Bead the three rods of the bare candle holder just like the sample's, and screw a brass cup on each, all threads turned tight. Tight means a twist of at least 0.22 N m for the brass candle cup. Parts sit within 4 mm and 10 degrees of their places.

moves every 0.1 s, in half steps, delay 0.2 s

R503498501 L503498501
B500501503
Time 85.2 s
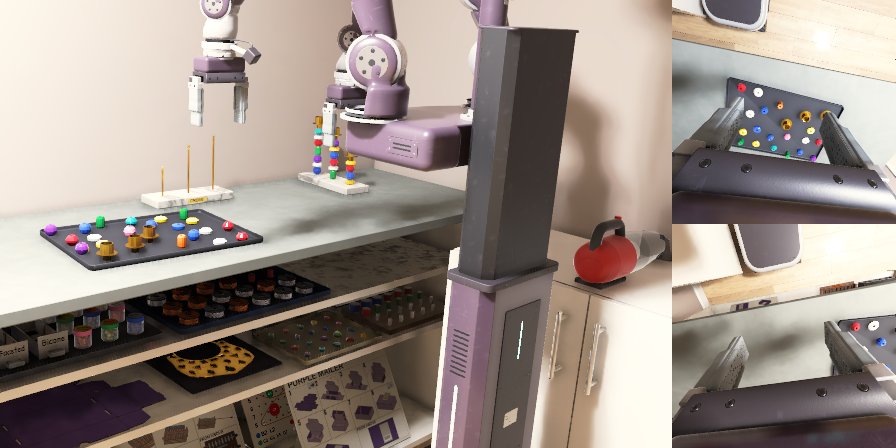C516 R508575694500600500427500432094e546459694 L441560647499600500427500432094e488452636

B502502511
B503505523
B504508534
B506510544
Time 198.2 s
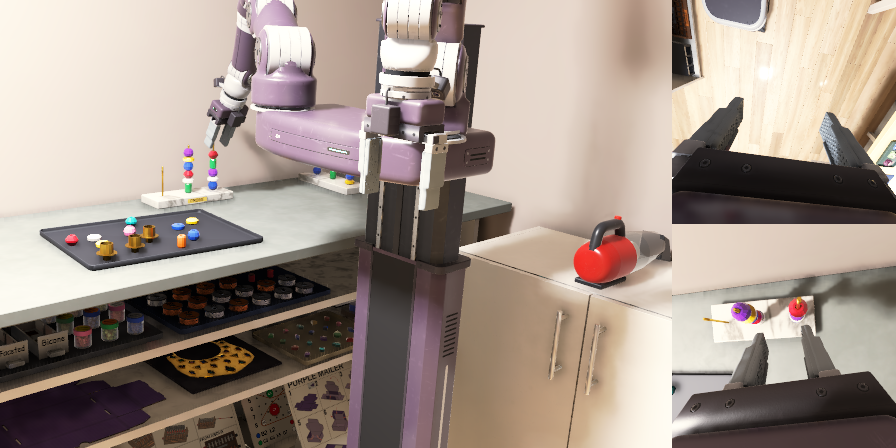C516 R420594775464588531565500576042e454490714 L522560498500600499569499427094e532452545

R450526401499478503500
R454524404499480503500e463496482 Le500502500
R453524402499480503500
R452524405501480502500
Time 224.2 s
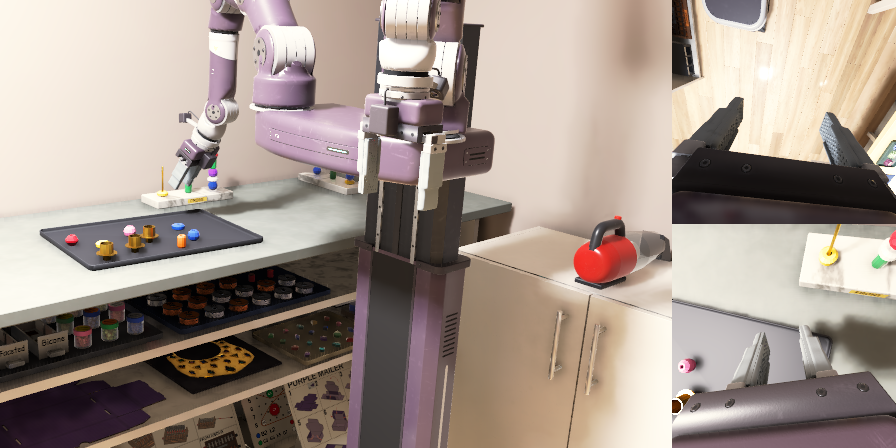C516 R408612725452584526547500588039e440496702 L521560498500600499569499427094e532452545

R532520401497494499500
R532520401499494498500e492530464 Le500498500
R534522401500494500500e498534451 Le500498500
R529518411498494501500e499532453 Le500498500
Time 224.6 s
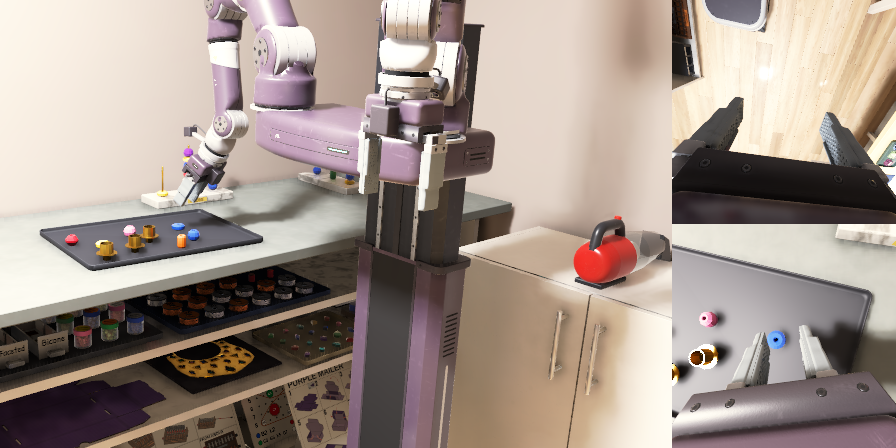C516 R415617702451584523542500591039e438502696 L521560498500600499569499427094e532452545

R524512430498494501500e501522454 Le500498500
R514508458e503512464
R506504483e503504481 Le501502502
hold
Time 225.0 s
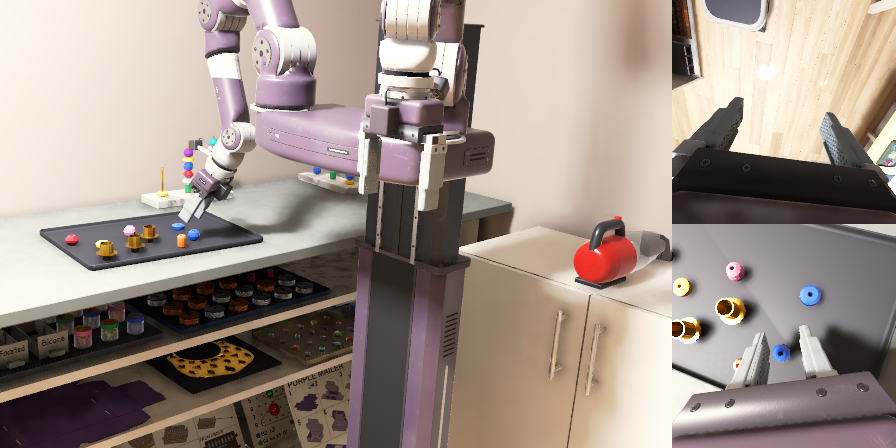C516 R421621685450584521539500592039e438507686 L521560497500600499569499427094e532452545

hold
R500500500
hold
R502502499
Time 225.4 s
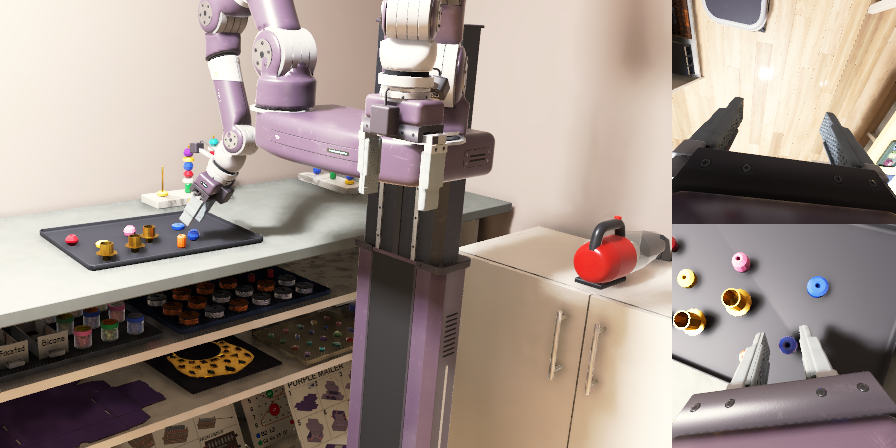C516 R421621684450584521539500592039e438507686 L521560498500600499569500427094e532452545

R500516500e502516495 Le500498500
R500532500e505530491 Le500496500
R501538502e507534491 Le499496498
R501532502e509530490 Le499496498
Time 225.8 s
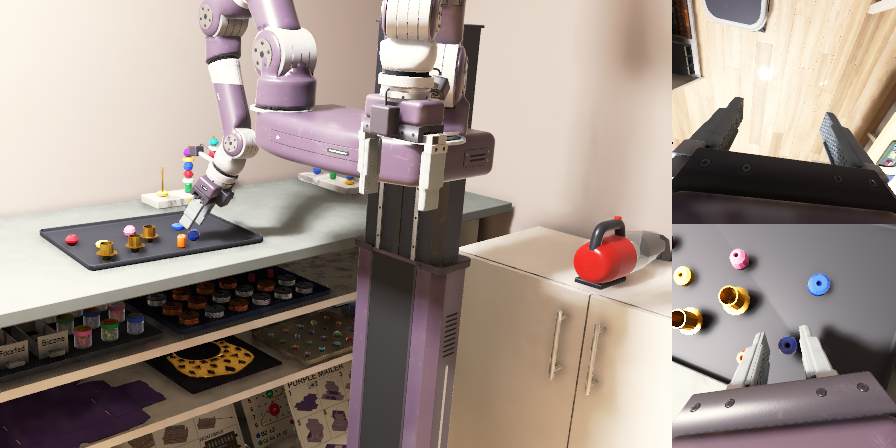C516 R421626684450584521538500592039e439511685 L521560498500600499569500427094e532452544

R502518499
hold
hold
R500498500500500500480
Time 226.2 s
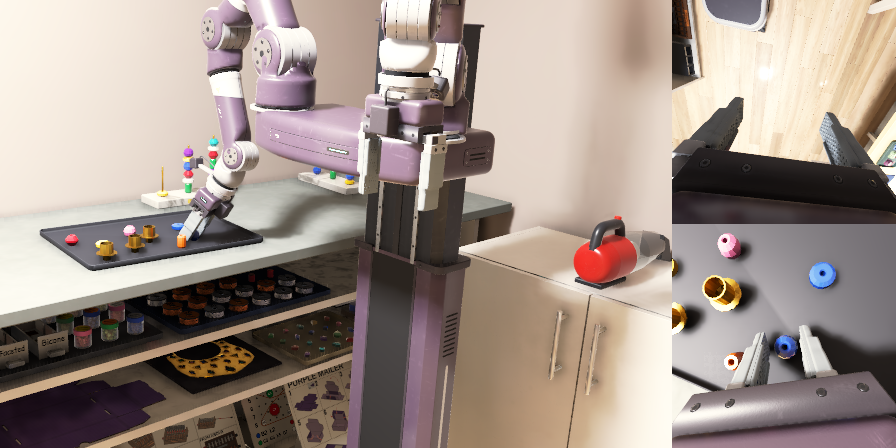C516 R421630684450584521538500592039e440515684 L521560498500600499569500427094e532452544

hold
hold
hold
R502496499
R502474499
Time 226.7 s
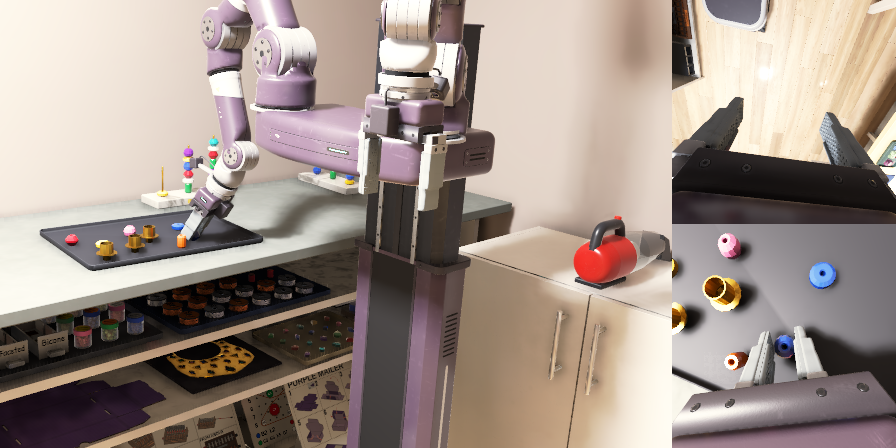C516 R421630684450584521538500592027e440515684 L521560498500600499569500427094e532452544

R498452505500502500500
R488442530500506500500
R478444558500508500500e524434495
R470458581500508500500
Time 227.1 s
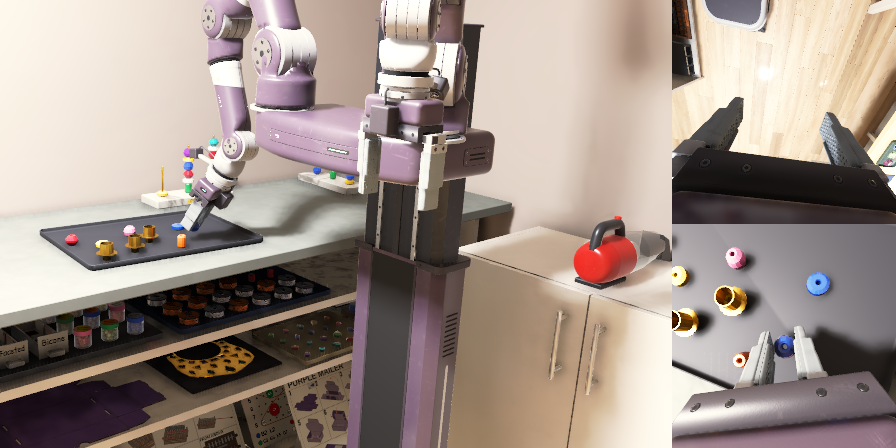C516 R420621687450584522540500591027e441505684 L521560498500600499569500427094e532452544

R466472593502510499500
R464478600502510499500
R462478601500510500500
R463476596500510500500
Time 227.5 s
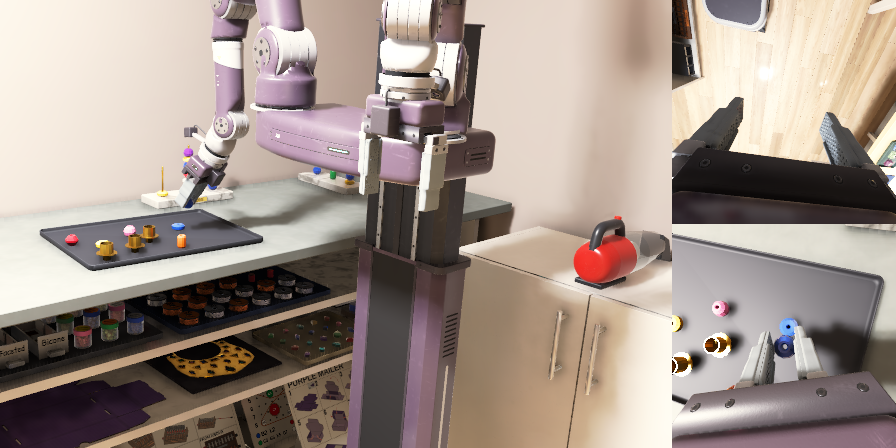C516 R412614706452584525546500589027e445497687 L521560498500600499569500427094e532452544

R465476598502510499500
R465476596502510499500
R465476596502508499500
R465476596502508499500
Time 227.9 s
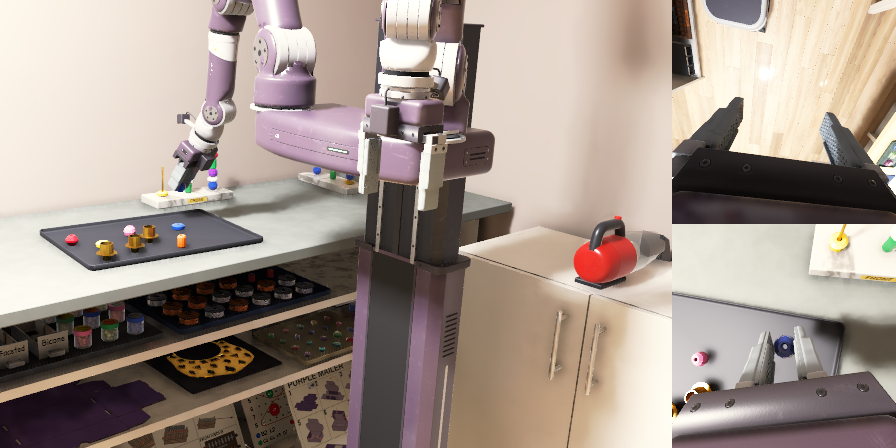C516 R404609728454584528553500585027e443495693 L521560498500600499569500427094e532452544

R463476598500510500500
R465476596501510502500
R467476590503510501500 Le500504506
R474480575502508499500
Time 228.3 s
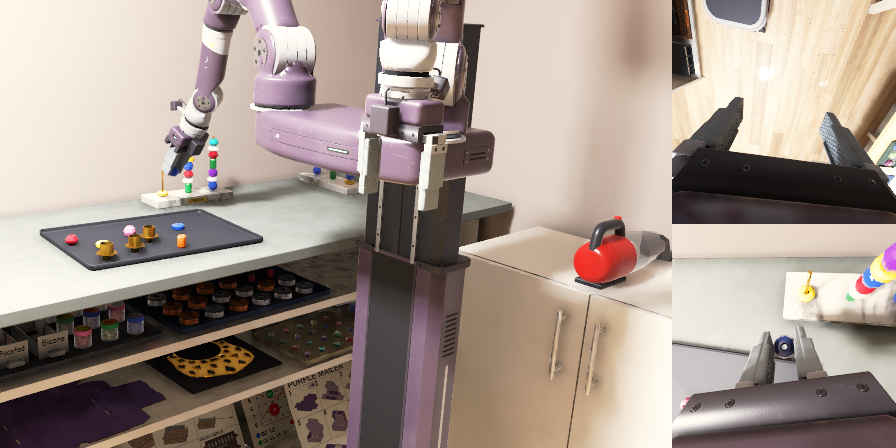C516 R396605750456584531558501581027e440496703 L521560498500600499569500427094e532452544

R480484553
R488488529501502502500
hold
hold
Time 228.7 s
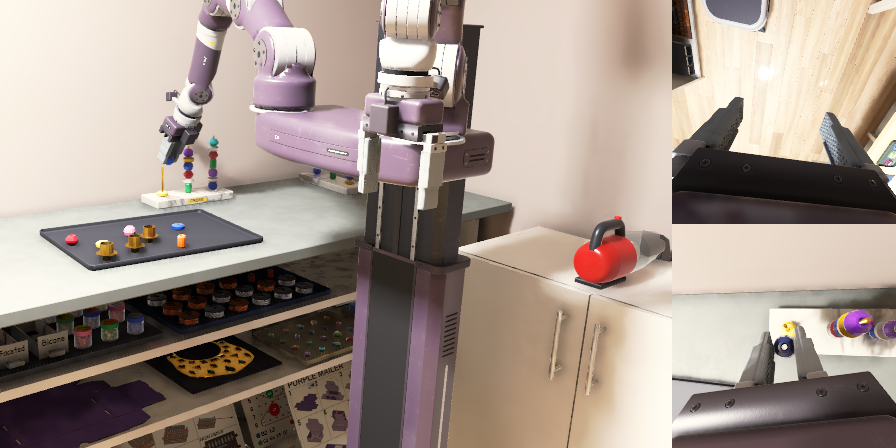C516 R391602762457584533561500579027e437497708 L521559498500600499569499427094e532452544

R501498497
hold
R498500501
R487500510
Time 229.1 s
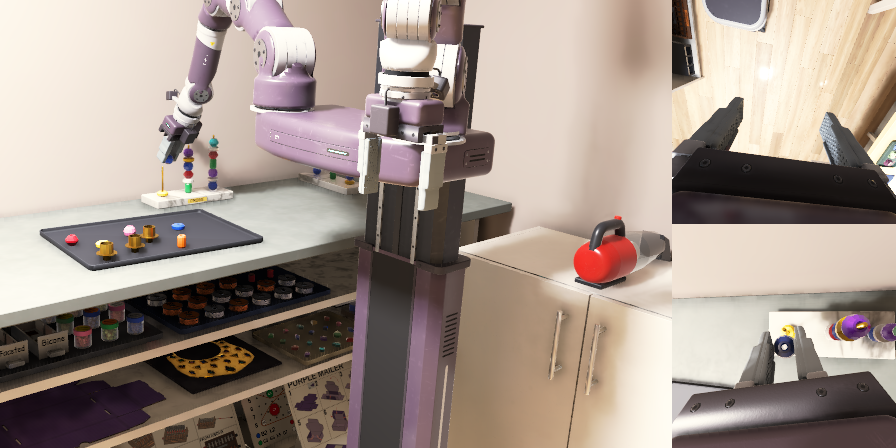C516 R391602762457584533562500579027e437497708 L521560498500600499569500427094e532452544

R475504518
R479510517
R489516511
R495518504
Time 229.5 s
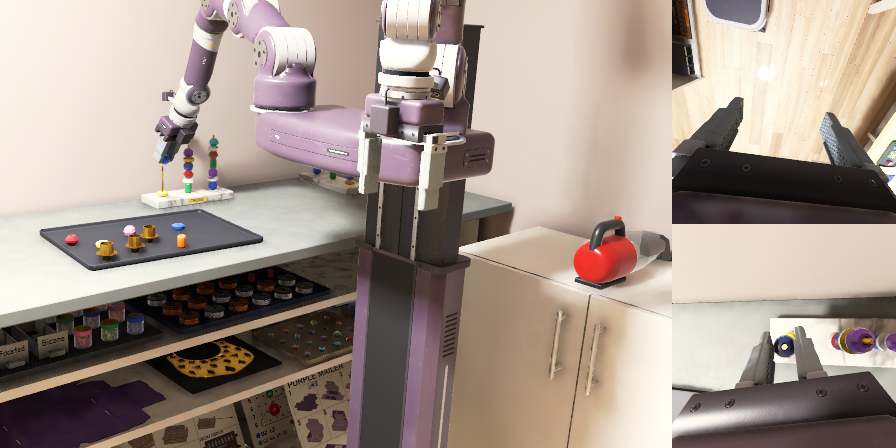C516 R387603765457584533561500579027e435500710 L521559498500600499569500427094e532452544

R500526500
R502548499
R501566497
R500562500
